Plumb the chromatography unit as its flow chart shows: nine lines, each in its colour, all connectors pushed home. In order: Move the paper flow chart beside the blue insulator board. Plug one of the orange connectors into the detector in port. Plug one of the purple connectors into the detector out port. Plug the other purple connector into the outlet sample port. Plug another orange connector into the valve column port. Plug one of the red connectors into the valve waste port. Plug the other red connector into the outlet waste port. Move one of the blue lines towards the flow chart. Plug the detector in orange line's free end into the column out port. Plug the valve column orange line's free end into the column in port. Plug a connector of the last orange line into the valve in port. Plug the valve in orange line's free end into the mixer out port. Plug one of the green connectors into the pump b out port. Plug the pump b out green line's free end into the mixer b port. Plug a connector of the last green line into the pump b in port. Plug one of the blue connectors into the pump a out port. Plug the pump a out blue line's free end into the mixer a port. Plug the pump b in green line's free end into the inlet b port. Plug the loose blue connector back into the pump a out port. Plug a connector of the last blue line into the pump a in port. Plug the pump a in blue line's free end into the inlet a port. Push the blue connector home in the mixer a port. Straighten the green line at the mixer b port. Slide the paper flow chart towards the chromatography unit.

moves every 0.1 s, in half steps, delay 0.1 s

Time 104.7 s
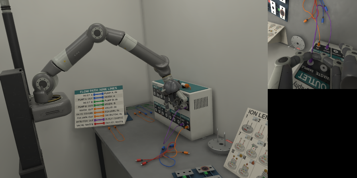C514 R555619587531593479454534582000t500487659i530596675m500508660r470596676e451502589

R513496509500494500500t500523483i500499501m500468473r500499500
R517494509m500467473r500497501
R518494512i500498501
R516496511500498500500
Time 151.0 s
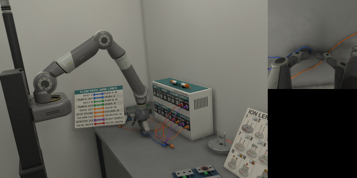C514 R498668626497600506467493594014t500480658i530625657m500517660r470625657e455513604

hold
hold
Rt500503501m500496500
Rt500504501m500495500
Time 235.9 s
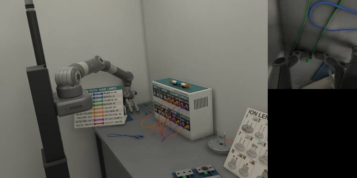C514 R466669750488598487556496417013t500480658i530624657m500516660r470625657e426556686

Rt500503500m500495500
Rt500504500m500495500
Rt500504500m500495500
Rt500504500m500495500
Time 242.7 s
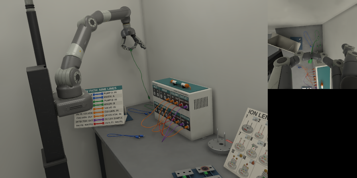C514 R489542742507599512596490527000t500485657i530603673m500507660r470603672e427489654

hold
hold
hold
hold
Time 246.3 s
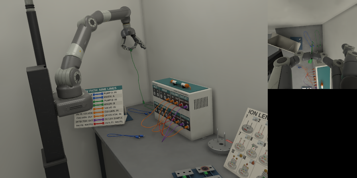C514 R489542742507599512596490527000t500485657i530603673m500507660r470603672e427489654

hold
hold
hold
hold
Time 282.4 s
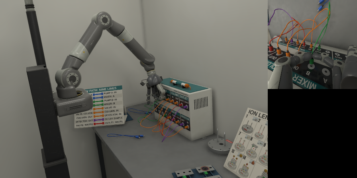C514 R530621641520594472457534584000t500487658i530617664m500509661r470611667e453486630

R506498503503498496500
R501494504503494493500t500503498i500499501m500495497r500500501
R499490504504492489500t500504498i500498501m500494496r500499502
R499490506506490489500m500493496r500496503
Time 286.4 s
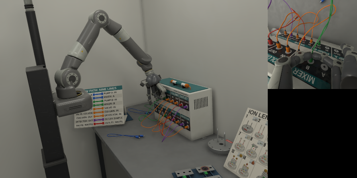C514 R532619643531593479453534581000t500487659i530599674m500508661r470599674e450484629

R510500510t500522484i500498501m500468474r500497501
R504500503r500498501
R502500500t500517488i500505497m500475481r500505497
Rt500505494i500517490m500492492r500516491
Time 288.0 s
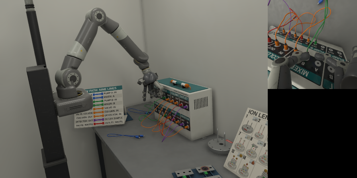C514 R527616648532593482447533578014t500480658i530624657m500517660r470620661e446480627

R446530590507466505500r500503497
R447546596509464508500
R447554594508462510500e515522527
R445556593508462510500
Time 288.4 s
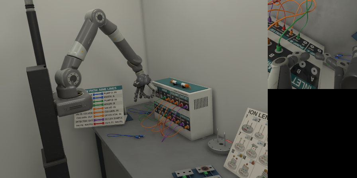C514 R515624669530595496427526563013t500480658i530624657m500517660r470624657e445481630

R440554592506464509500
R440548592506466509500
R457540596508462510500
R483536599506454511500
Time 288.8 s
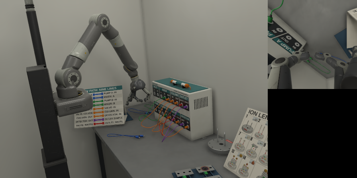C514 R502635690523597507411518541013t500480658i530624657m500517660r470625657e449488638

R518534599505448515500
R542534600505444517500
R552532589505448515500
R550532577503454515500
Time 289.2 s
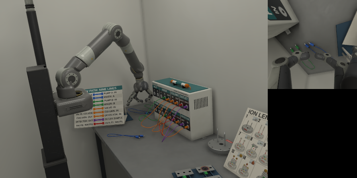C514 R505643712507599515400507503013t500480658i530625657m500517660r470625657e466503637

R548532570502458513500
R546534560500466508500
R541538551501470506500
R534538543501476506500
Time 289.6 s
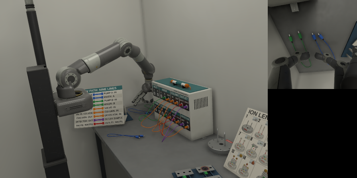C514 R515650727493599515404498474013t500480658i530624657m500517660r470625657e479528641

R530536532501484504500
R524530521502490500500
R514522511
R507512503500500498500
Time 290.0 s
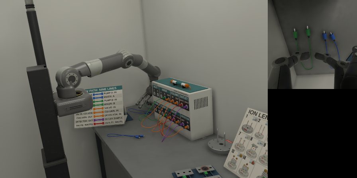C514 R521658733488598514408494462013t500480658i530624657m500517660r470625657e479547648

hold
R502500500500500500500
hold
hold
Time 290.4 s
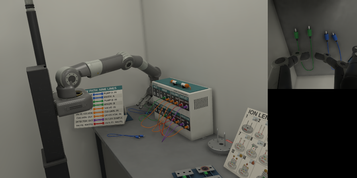C514 R522659733488598514407494462013t500480658i530624657m500517660r470625657e479550649

R503504494
R506508489
R507518487
R507528487
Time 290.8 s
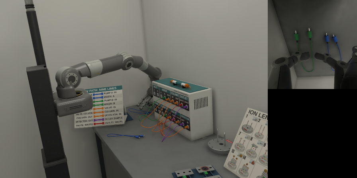C514 R523660732488598514407495463013t500480658i530624657m500517660r470625657e479550649

R506536491500500502500
R505536495
R500530498
R500520500
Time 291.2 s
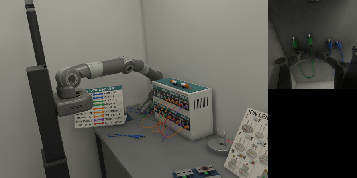C514 R524668730487598514408493463013t500480658i530624657m500517660r470625657e480556649

R500510500
hold
Rt500503501m500496500
Rt500504501m500495500
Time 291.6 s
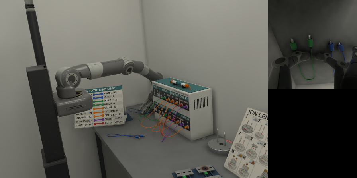C514 R524669730488598514407494463013t500481657i530624657m500517660r470625657e479558649

Rt500504501m500495500
Rt500504500m500495500
Rt500504500m500495500
Rm500495500
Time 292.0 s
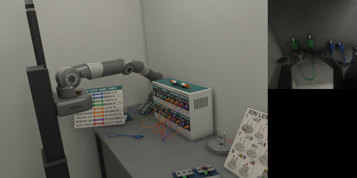C514 R524669730488598514407494463002t500485658i530624657m500511660r470625657e479558649

Rt500504500m500495500
Rm500495500
Rt500504500m500498499
Rt500501499i500500501m500496498
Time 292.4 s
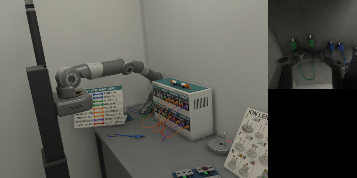C514 R524669730488598514407494463000t500487658i530624657m500508661r470625657e479558649

Rt500504497i500497503m500492495r500495504
Rt500506496i500493506m500487493r500493506
R498498498t500507496i500493506m500487492r500493506
R496490497i500492506r500492506
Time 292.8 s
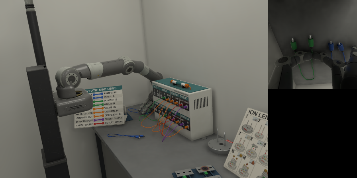C514 R523669730488598514407494463000t500488658i530620661m500507661r470620661e479558649

R497476495498500498500i500492506r500492506
R493466493496500497500t500505497i500492506m500491494r500492506
R486460487496498499500t500503498i500492505m500493496r500492505
R481460480496496499500i500492505r500492505
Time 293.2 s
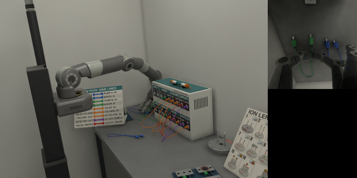C514 R522664729489599512408494462000t500488658i530611668m500507661r470611668e480552648

R475464469494496497500t500504498i500492505r500492505
R467472459494494497500t500504498i500492505r500493504
R460480454494490497500i500494503
R457490447492488498500
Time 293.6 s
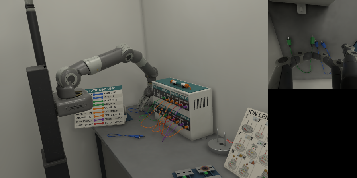C514 R516657721491599509409496459000t500487658i530601674m500507661r470601674e481538643

R454498444492488498500i500498501r500498501
R455504447492490498500i500497501r500497501
R458512451494490499500i500498501r500498501
R464524454494492499500r500498501
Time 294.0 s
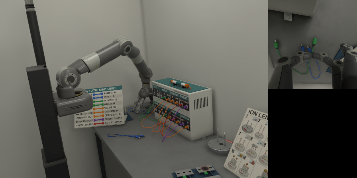C514 R506657710493600502413495451000t500487658i530597675m500507661r470598675e479526639

R469532461500498500500i500499500m500492495r500498501
R477534471502498500500i500498501m500493496r500497501
R485536485i500499500r500499500
R489534494i500501500r500501499
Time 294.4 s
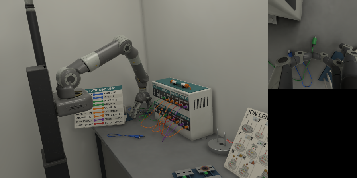C514 R500664702493600499415494447000t500487658i530596676m500507661r470595676e479524638

R494524497
R498516500
Rm500492496
Rt500505497i500498500m500491495r500498501
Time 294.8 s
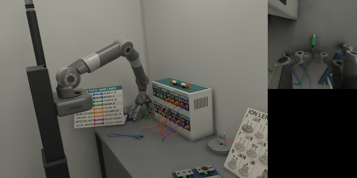C514 R499667702492600500415493448000t500487658i530597675m500507661r470598674e480527639

Rt500506497m500490494r500497502
Ri500498501m500489493
Rt500507496i500498501m500488492
Rm500487492
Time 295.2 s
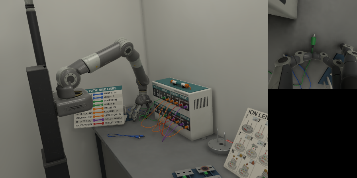C514 R499668702491600499415492448000t500487658i530597675m500507661r470598675e480528638

hold
R498506500
R500502500
R500502500i500501500m500489493r500499500
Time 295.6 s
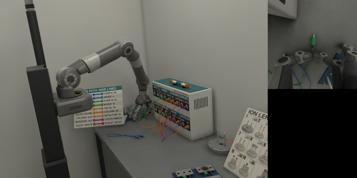C514 R499668702490600499415492448000t500488658i530596675m500507661r470597675e481528638

R500502500t500502498i500506497m500497496r500506497
Rt500496499i500515491m500506498r500519489
Rt500493500i500522486m500510499r500524485
Rt500493501i500517489m500510500r500519486
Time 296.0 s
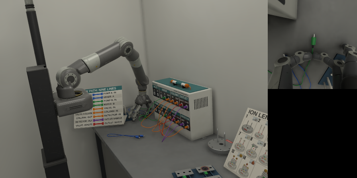C514 R499668702492600500415493447000t500486657i530606670m500510659r470610668e480527638

Ri500512492m500506501r500511491
Rt500498500i500508493r500504496
Rr500505496
R500494500r500502498
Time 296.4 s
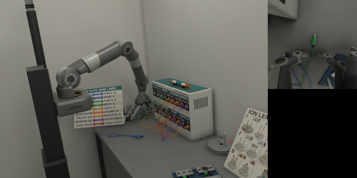C514 R499668702493600500415494447013t500481658i530622659m500517660r470624658e480527639

R500484500i500505496
R500466500500504500500i500505496
R500444500500512500500r500502498
R500430500502530502500
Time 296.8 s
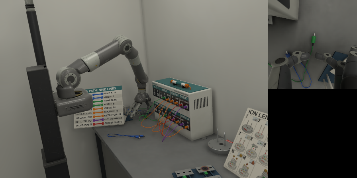C514 R499662702493600500414494449014t500481657i530623658m500517660r470623659e479524638

R502426500502556502500
R502440498502574502500
R502462500504582501500
R502484502504584501500
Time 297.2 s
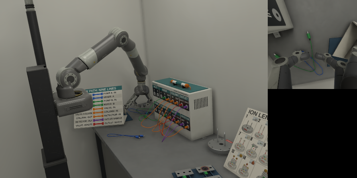C514 R499648702493600505400494493014t500481657i530625657m500517660r470623659e475512634

R504496501504582501500
R504502501502582498500
R502508498502584498500
R502510498502584498500
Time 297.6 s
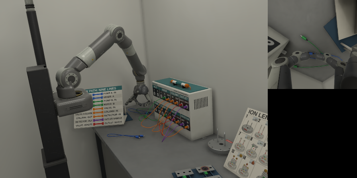C514 R500647703499599510416494554014t500481657i530625657m500517660r470623659e469506637

R505512497502582498500
R505506497503582496500
R503494493501582496500e442482546
R504482489501582496500e434480544
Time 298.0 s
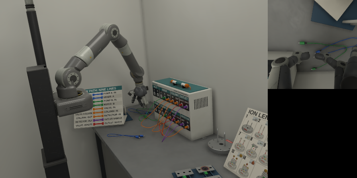C514 R501649702508599510466493594014t500481657i530625657m500517660r470623659e461503644

R504472489501584496500e434480538
R505468487499584496500e436484537
R504472489497582495500
R504482491497582495500
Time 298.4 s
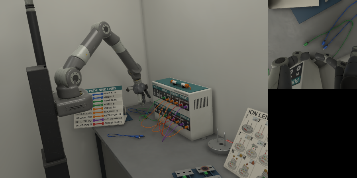C514 R503643699515599503530493595014t500481657i530625657m500517660r470623659e447499653

R504498491496582497500
R504520489496578497500
R504548491496566497500
R503566493498546498500
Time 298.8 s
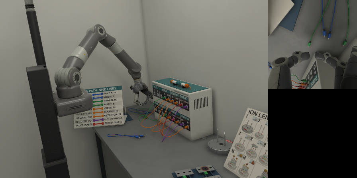C514 R504645696515598491579493561014t500481657i530625657m500517660r470623659e438503662

R503566496500524498500
R500550498500510500500
R498532498500504500500
R500518498
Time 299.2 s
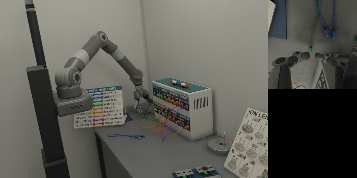C514 R504657696514598488589494546014t500481657i530625657m500517660r470623659e439514669

hold
R500502500
hold
hold
R498506502
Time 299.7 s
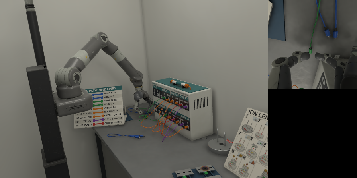C514 R504659696514598488589493546014t500481657i530625657m500517660r470623659e440516670

R495512503
R495522503
R497530504
R500532502
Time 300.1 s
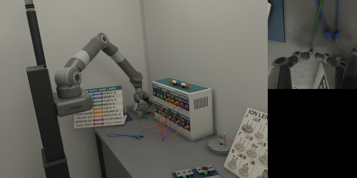C514 R503662696514598488589493546014t500481657i530625657m500517660r470623659e440518671

R500530502
R500524500
R500516498
R500506500
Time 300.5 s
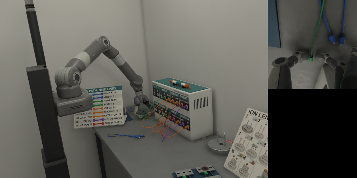C514 R503669697514598488589493546014t500481657i530625657m500517660r470623659e441523673

R500502500
Rt500504501m500496500r500502498
Rm500495500
Rt500504501m500495500
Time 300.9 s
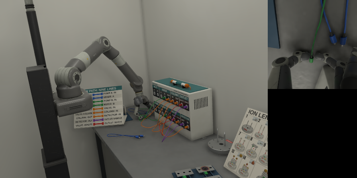C514 R503669697514598488589493546010t500482657i530625657m500516660r470622659e442523673

Rt500504500m500495500
Rm500495500
Rt500503500m500495500
Rt500500499m500497498r500502498
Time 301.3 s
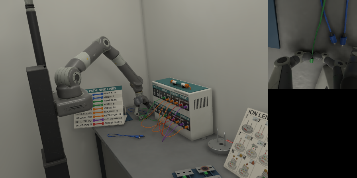C514 R503669697514598488589493546002t500486657i530625657m500511661r470622659e442523673

Rt500504498i500497503m500492496r500499501
Rt500507496i500493506m500488493r500495504
Ri500492506r500492506
Ri500492506r500491507
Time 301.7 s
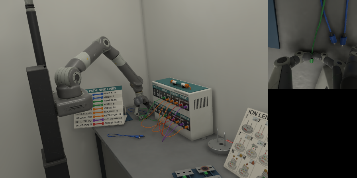C514 R503669697514598488589493546000t500486657i530620661m500509660r470618663e442523673

Rt500506497i500492506m500490494r500492506
Ri500492505m500489494r500492505
Rt500504498i500492505m500492496r500496503
Rt500505498i500492505m500491495r500497502
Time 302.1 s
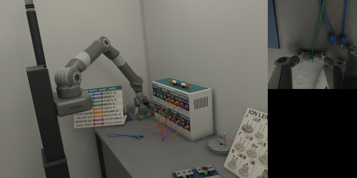C514 R503669697514598488589493546000t500486657i530614665m500509660r470608670e442523673

Rt500506497i500492505m500489494r500496502
R498496500t500507497i500492505r500499500
R500490500500500502500i500492505
R500478502501500504500i500492505
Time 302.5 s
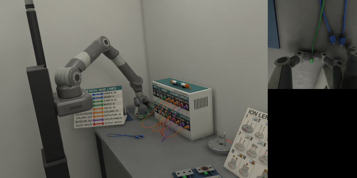C514 R503669697514598489589492546000t500487657i530610668m500509660r470601675e441523673

R501466504501500504500t500506497i500492505m500490494
R503454507503496505500t500504498i500492504m500493496
R504444509505492507500t500503499i500492504m500494497r500507496
R508430510504486509500
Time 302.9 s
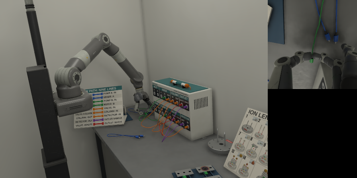C514 R503660698511599491588494547000t500487657i530600674m500509660r470601674e442517670

R512420512504478509500t500504498m500492496
R513408517504468509500t500505497i500498501m500491495
R516398521504462509500t500506497m500490494
R520392522504456509500m500489494
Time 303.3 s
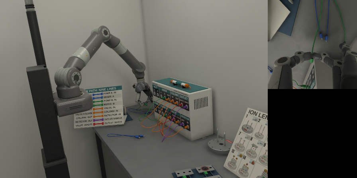C514 R505641702506600496577497564000t500486658i530596676m500509661r470607671e445506661

R522388523502452509500t500507496m500488493
R526386523501452506500e506470467
R530384526501452506500e507478473
R536386523501452504500e513488476
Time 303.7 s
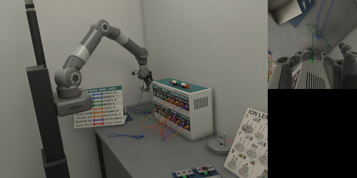C514 R511616707502600500549499587000t500487658i530595676m500509660r470607671e447496651

R543388518499452504500
R548386515498452502500
R546386517500452500500
R538392513500452500500
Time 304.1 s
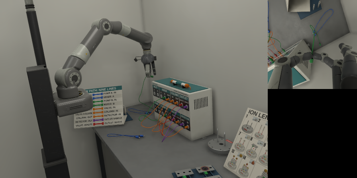C514 R520591711500600500513500599000t500487658i530595676m500509660r470607671e450495646

R529400506500452500500
R513410494500454500500
R497418485498460500500
R481428470498468500500
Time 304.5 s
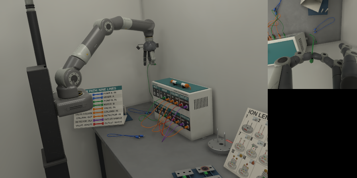C514 R525569711500600501477499597000t500487658i530595676m500509660r470607671e453495643

R470440456500474502500
R463452440500482502500
R454464430500490500500
R445476424
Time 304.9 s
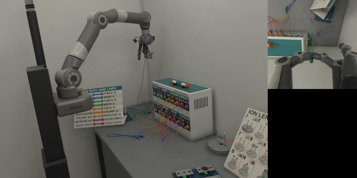C514 R518556700500600501461499592000t500487658i530595676m500509660r470607671e447485635

R442486422
R445494426498500502500
R450498431
R458502441
